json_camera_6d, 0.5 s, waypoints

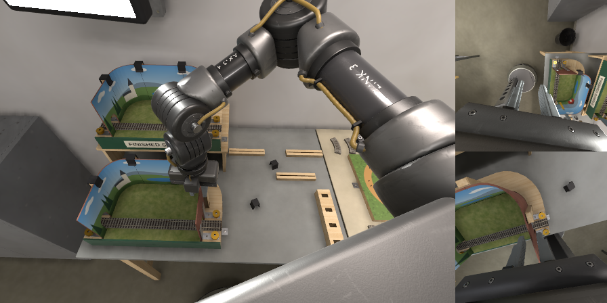R -79 109 598, 0 62 79, 100 7 -5, 24. L -472 127 246, 0 61 79, 26 -76 59, 31. Base. Head -20 52. Camera 769, 0 -62 -79
{"right": {"position": [-0.079, 0.109, 0.598], "rotation": [0.090, -0.783, 0.615, 0.996, 0.072, -0.054], "gripper": 0.024}, "left": {"position": [-0.472, 0.127, 0.246], "rotation": [-0.966, -0.203, 0.162, 0.260, -0.763, 0.591], "gripper": 0.031}, "base": [0.000, 0.000, 0.000], "head": [-0.349, 0.907]}

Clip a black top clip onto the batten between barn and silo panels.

{"right": {"position": [-0.014, 0.042, 0.657], "rotation": [0.415, -0.715, 0.562, 0.910, 0.328, -0.254], "gripper": 0.038}, "left": {"position": [-0.471, 0.127, 0.246], "rotation": [-0.966, -0.203, 0.162, 0.260, -0.763, 0.592], "gripper": 0.031}, "base": [0.000, 0.000, 0.000], "head": [-0.348, 0.907]}
